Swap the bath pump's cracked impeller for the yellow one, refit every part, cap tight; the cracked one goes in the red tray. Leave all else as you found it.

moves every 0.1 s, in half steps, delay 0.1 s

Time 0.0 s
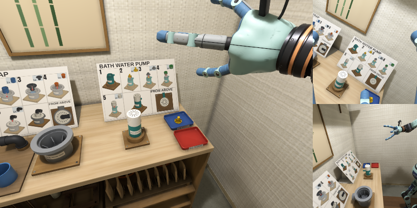C535 R523516331440508580580513559142t500418647i571541647m429541647e524478208

hold
B503497499
B510491495
B518482491
B525475488
B529472486
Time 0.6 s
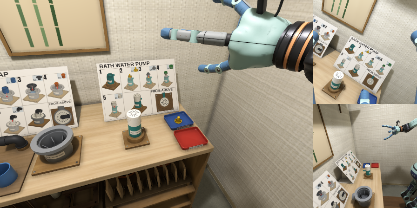C535 R527516340442508581581513557142t500418647i571541647m429541647e525478218

B529472486
B524477489
B516484492
B507493496
hold
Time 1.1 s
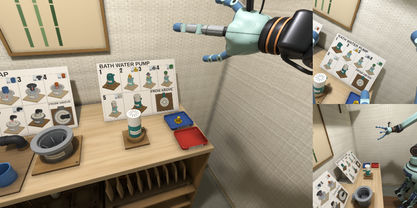C535 R534516357445508583583513554142t500418647i571541647m429541647e527478234

hold
hold
hold
hold
hold
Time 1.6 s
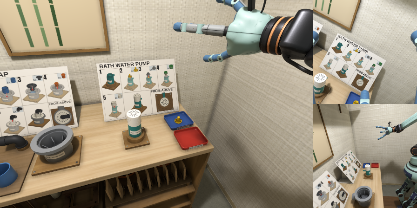C535 R534516356445508583583513554142t500418647i571541647m429541647e527478234

hold
R474514495491494497500t500511500i491495500m509495500
R449530489482486496500t500512500i490494500m510494500
R428548479472480492500t500511500i491495500m509495500
R416562471466476486500t500507499i491495499m509495499
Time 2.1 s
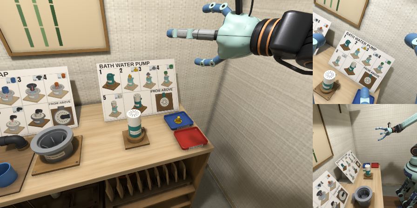C535 R523523353438520576579517559124t500430647i561535647m439535647e530478231

R415572467460476481500t500506500i491495500m509495500
R423580467456480474500t500505500i491495500m509495500
R439584479453488465500t500506500i490494500m510494500
R453584499453496462500t500507500i490494500m510494500
R464578534453510465500t500508500i490494500m510494500
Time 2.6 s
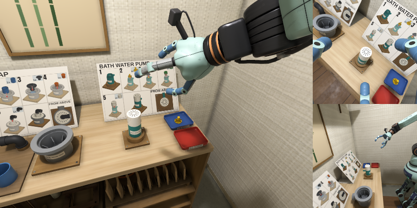C535 R504546347440563550575523562096t500440647i547527647m453527647e543476234

R465576567452526469500t500508500i491495500m509495500
R461578585450540476500t500508500i496498500m504498500
R457578590452550484500t500508500i496498500m504498500
R456584582452560486500t500508500
R457588573453570488500t500502500i493496499m507496499
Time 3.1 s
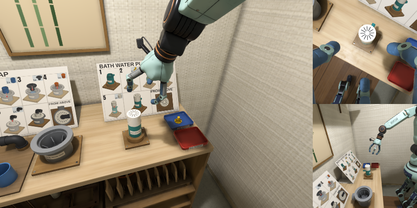C535 R492569367470591529595526517075t500452647i539522647m461522647e538476273

R462582558459576488500t500513498i480488495m520488495
R468578544462580488500t500505499i494497499m506497499
R473570533467584488500t500501500i506503501m494503501
R478558523472582486500t500496501
R485538513480566489500
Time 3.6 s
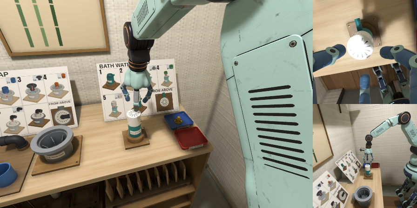C535 R484590377495600506581507441066t500457646i535520646m465520646e523492302

R489524506489548492500
R496510501493526496500
R500502500499508499500
hold
hold
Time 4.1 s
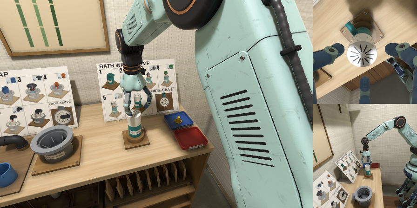C535 R483593378500600500566500425071t500456647i538521647m462521647e520496306

R493526499
R487552499499498501500
R489562500
R494556500500498500500
R499536499
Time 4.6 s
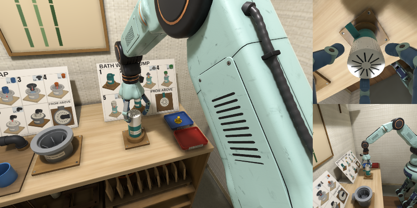C535 R481605378500600499567499425071t500456647i538521647m462521647e517500310

hold
hold
hold
Rt500505500i495498500m505498500
hold
Rt500505500i495498500m505498500
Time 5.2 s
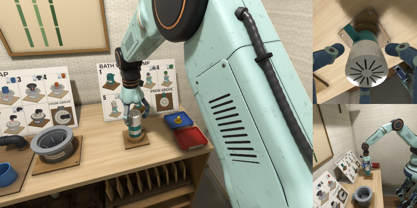C535 R481606378500600500567500425067t500459647i536521647m464521647e517500310

Rt500505500i496497500m504497500
Rt500505500i496497500m504497500
Rt500505500i496497500m504497500
Rt500505500i500500499m500500499
Rt500502500
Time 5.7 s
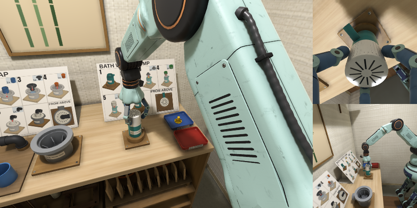C535 R481606377500600500567500425056t500466647i532519647m468519647e517500310

Rt500513496i482490494m517490494
Rt500525489i467481484m533481484
Rt500533483i457475474m542476474
hold
Ri459476474
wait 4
R499498499
hold
hold
R499496499500474500500
R499496499500446500500
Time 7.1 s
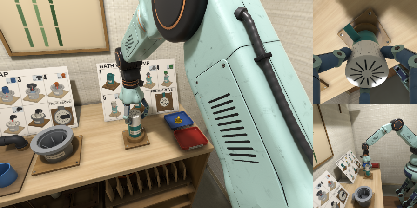C535 R481606378500600500568500427051t500469646i530518646m470517646e517500310

R499496496500420500500m543479474
R499496496499400501500
R499496496499390501500
R501496496500388500500
R501496496500390500500
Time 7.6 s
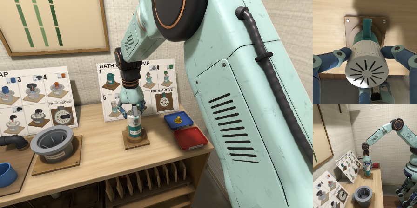C535 R481606377500600500600500503051t500469646i530518646m470517646e517500310

R503496497497390500500
R503496497497392500500
R503496497499390499500
R503496500499390499500
R503496500497392500500
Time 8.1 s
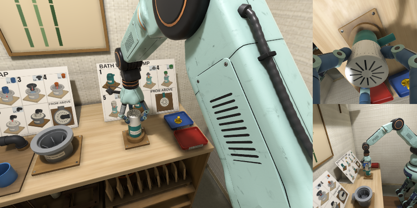C535 R481606376500600500548499588051t500469646i530518646m470518646e517499309

R503496500497392500500
R503496500499392499500
R504496501499392499500
R503496503499390499500
R503496503499392499500
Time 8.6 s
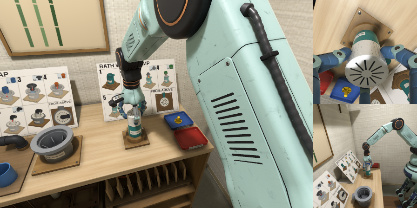C535 R482606377500600500450500586051t500469646i530517646m470517646e518499309

R503496503499390499500i459478475m542479474
R500496503499392499500
R500496503499390499500
R500496503499392499500
R499496504500390497500
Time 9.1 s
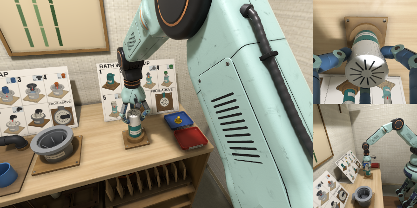C535 R482606377499600500400499501051t500469646i530518646m470518646e518500310

R497496503501390499500
R497496503500388500500
R497496503499390499500
R497496500500392497500
R497496500500392500500
